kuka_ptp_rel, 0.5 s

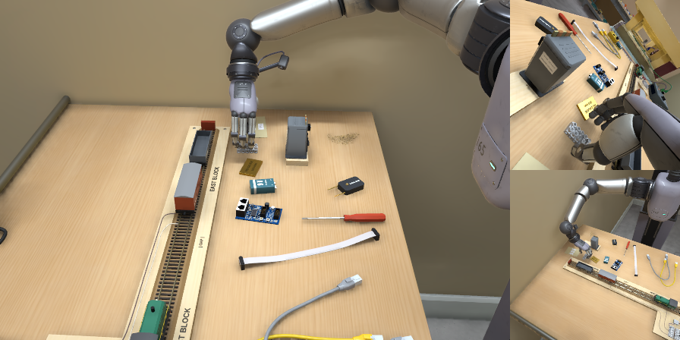R joints 98 71 60 78 -43 -71 -100, 448 -327 36, 0 1 -100, 0 100 1, 42, tips 13 11 105, 18 66 105, 3 65 105, -11 66 102. Torso joints 678. Camera 406 530 581, 3 -81 -59, -100 -3 0

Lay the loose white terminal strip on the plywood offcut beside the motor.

PTP_REL {A1 -1.66, A2 -0.98, A3 -0.58, A4 -1.09, A5 1.09, A6 1.41, A7 -1.63}
GRIP(25.3)
SET_thumb({thumb_x -0.5, thumb_y 6.6, thumb_z 0.0})
SET_index({index_x 0.0, index_y -7.3, index_z 0.0})
SET_middle({middle_x 0.0, middle_y -7.5, middle_z 0.0})
SET_ring({ring_x 0.0, ring_y -7.4, ring_z 0.0})
